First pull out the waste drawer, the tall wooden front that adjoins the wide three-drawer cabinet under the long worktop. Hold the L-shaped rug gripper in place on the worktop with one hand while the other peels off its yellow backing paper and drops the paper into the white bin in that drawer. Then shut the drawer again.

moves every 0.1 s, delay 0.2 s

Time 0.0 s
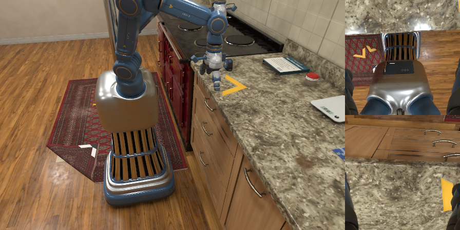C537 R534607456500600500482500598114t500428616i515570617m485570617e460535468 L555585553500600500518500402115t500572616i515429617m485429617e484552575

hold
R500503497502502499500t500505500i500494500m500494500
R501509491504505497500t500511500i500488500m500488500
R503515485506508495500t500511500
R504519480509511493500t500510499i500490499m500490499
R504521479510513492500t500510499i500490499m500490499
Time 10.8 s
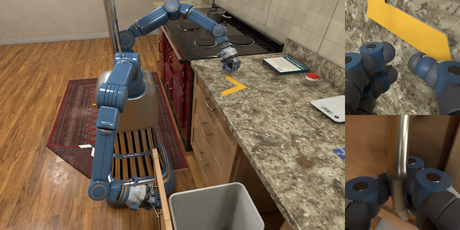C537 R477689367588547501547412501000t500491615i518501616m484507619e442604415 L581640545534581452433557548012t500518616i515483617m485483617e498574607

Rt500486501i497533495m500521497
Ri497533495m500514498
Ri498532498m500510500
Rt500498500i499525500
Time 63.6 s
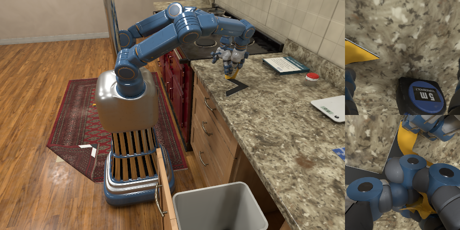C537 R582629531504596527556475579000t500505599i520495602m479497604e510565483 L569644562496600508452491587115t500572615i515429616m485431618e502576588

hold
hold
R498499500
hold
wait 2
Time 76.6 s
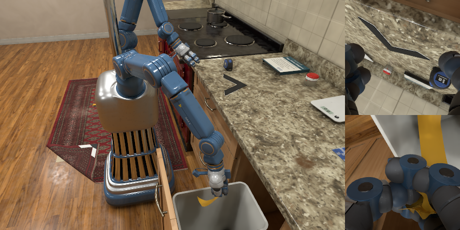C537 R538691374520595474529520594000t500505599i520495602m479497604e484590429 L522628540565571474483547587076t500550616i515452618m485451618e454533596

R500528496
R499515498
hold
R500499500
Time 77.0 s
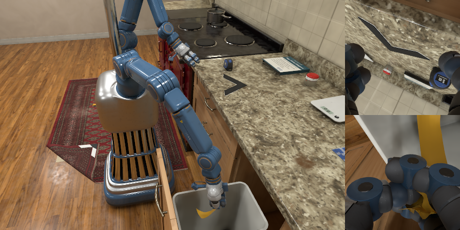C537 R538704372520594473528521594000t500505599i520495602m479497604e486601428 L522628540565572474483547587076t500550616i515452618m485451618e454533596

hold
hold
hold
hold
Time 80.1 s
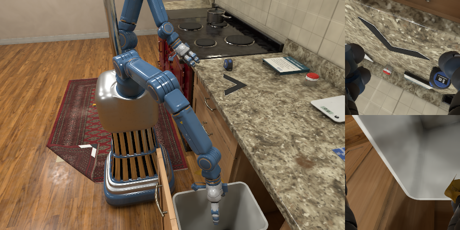C537 R538704372520594473528521594114t500428615i516570617m484570617e486601428 L522628540565571474483547587076t500550616i515452618m485451618e454533596

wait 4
R500500499499499500500
R499499492497500500500
R499498483496501501500
R498497474494502501500
R497497470492502501500
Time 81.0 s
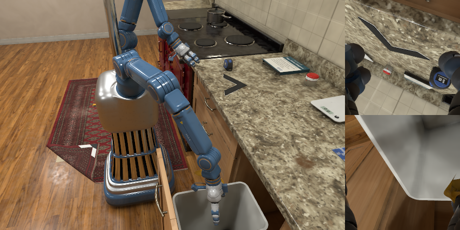C537 R537704370520593470528524593114t500428615i516570617m484570617e486603428 L522628540565571474483547587076t500550616i515452618m485451618e454533596

R498498474489503502500
R499499480487504503500
R500502489485505503500
R500503495483505504500
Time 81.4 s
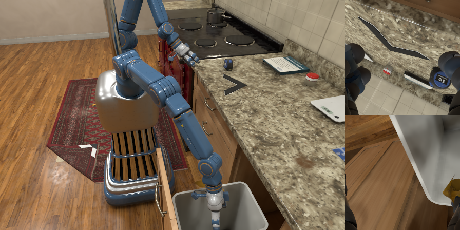C537 R536703359516589457530537588114t500428615i516570617m484570617e490608430 L522628540565571474483547587076t500550616i515452618m485451618e454533596

R500503498482505504500
R501502498482505503500
R501501498485504503500
R501501499489503502500
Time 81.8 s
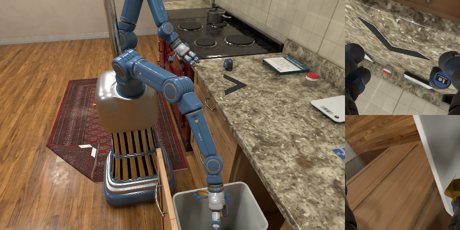C537 R536705356507576436533559574114t500428615i516570617m484570617e506614444 L522628540565571474483547587076t500550616i515452618m485451618e454533596

R500500500494502501500
hold
R499500500499500500500
hold
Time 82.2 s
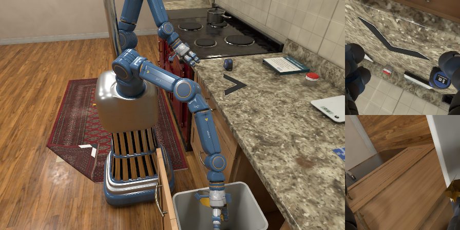C537 R537705356502567426534569564114t500428615i516570617m484570617e510620451 L522628540565572474483547587076t500550616i515452618m485451618e454533596

R500500500
hold
hold
hold
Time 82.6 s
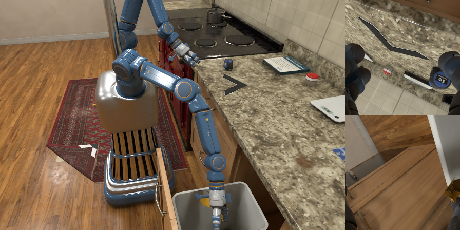C537 R537705356503567426534569564114t500428615i516570617m484570617e511620451 L522628540565572474483547587076t500550616i515452618m485451618e454533596

hold
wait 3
Ri500498500m500505498
Ri500490503m500511494
Ri500480505
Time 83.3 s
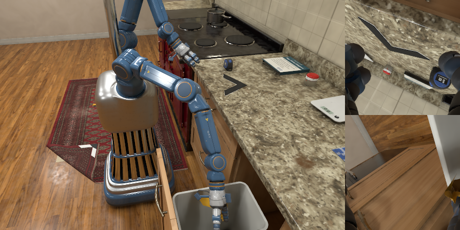C537 R537705356502567426534569564114t500428615i516570617m484570617e511620451 L522628540565571474483547587076t500550616i515452618m485451618e454533596

Ri500485505m500508495
Ri500491504
Ri500491503
Ri500491503
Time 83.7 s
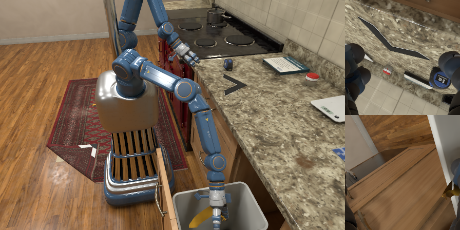C537 R537705356502567426534569564114t500428615i516556621m484580612e511620451 L522628540565571474483547587076t500550616i515452618m485451618e454533596

Ri500491502
Ri500491502
Ri500491501
Ri500491501
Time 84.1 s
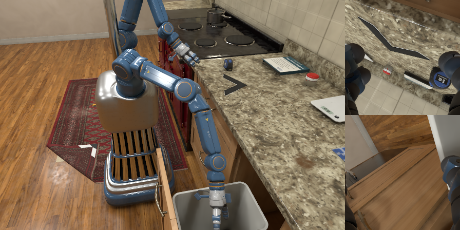C537 R537705356502567426534569564114t500428615i516548624m484581611e511620451 L522628540565571474483547587076t500550616i515452618m485451618e454533596

Ri500491501
Ri500491500
Ri500490500
R499499500i500488499
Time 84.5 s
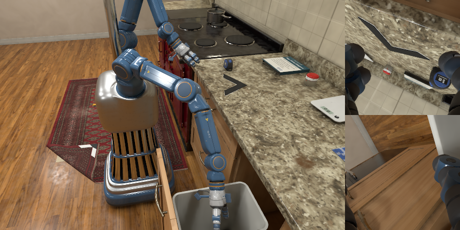C537 R537705356502567426534569564110t500428615i516540626m484581611e511620451 L522628540565571474483547587076t500550616i515452618m485451618e454533596

R498499500i500489499
Ri500488498
R500499500i500489498
Ri500489498
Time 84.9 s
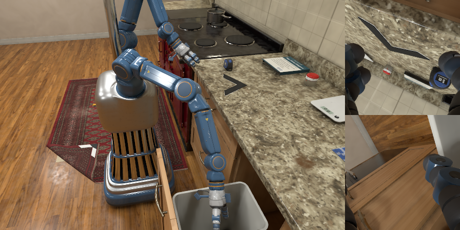C537 R536705356502567426534569564104t500428615i516528625m484581611e511620451 L522628540565571474483547587076t500550616i515452618m485451618e454533596

Ri500490498
Ri500489497
R498495501502502500500t500505501i500487495m500484506
R495486504506504500500t500506501
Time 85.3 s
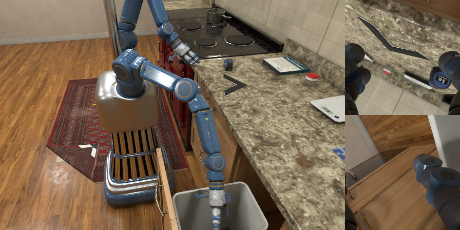C537 R536705356502567426534569564099t500428615i516518623m484581611e511620451 L522628540565571474483547587076t500550616i515452618m485451618e454533596

R492477507510505499500t500506500
R490470510513507499500t500505500m500490503
R490465510515509499500t500504499m500492501
R490464511516509499500t500505500i500501501
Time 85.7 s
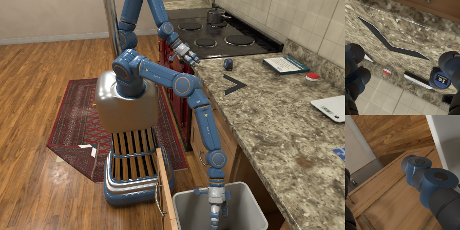C537 R534698358499574433539562568080t500434616i516507619m484567616e507604446 L522628540565572474483547587076t500550616i515452618m485451618e454533596

R489464511517509499500t500505500i500503502m500495500
R488464511517509498500t500505500m500495500
R486464510516509498500t500505500m500495500
R484464511516509499500t500505500m500495500
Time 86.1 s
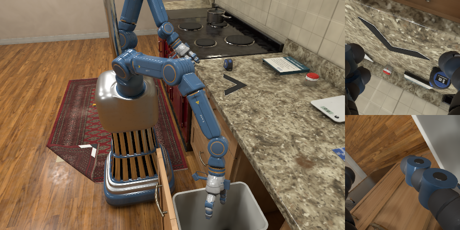C537 R530682363493588453550544575072t500439616i516509620m484560617e495587438 L522628540565572474483547587076t500550616i515452618m485451618e454533596

R482464511517508499500t500505500m500495500
R479464510517508499500t500505500m500495500
R476464509516509499500t500505500m500495500
R474464509516510499500t500505500m500495500
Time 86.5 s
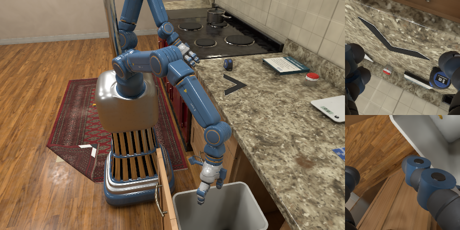C537 R523667368491597476560524576064t500444616i516508620m484555617e485577435 L522628540565572474483547587076t500550616i515452618m485451618e454533596

R473465510517509499500t500505500m500495500
R472465510517509499500t500505500m500495500
R474468508515508499500t500505500m500495500
R478474506512507499500t500505500m500495500
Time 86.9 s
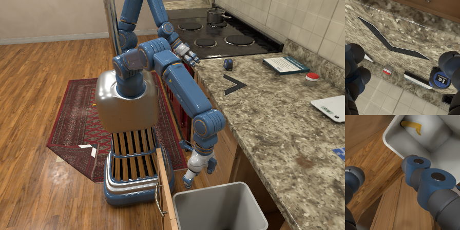C537 R512651372492600501570505571056t500450616i516508620m484549617e476571433 L522628540565572474483547587076t500550616i515452618m485451618e454533596

R486483504508505500500t500505500m500495500
R494493502t500505500m500495500
Rt500505500m500495500
Rt500505500m500495500
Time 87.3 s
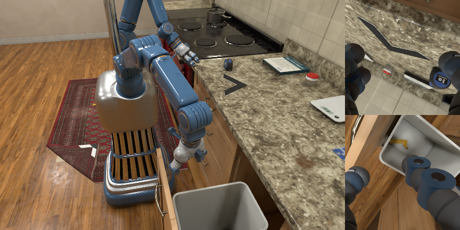C537 R504641375494599516576494565049t500455616i516508620m484544617e472570432 L522628540565571474483547587076t500550616i515452618m485451618e454533596

Rt500505500m500495500
Rt500505500m500495500
Rt500505500m500495500
Rt500505500m500495500
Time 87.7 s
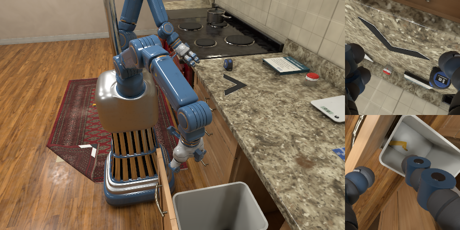C537 R504641375494598516576494564041t500460616i516508620m484540617e472570432 L522628540565571474483547587076t500550616i515452618m485451618e454533596

Rt500505500m500495500
Rt500505500m500495500
Rt500505500m500495500
Rt500505500m500495500
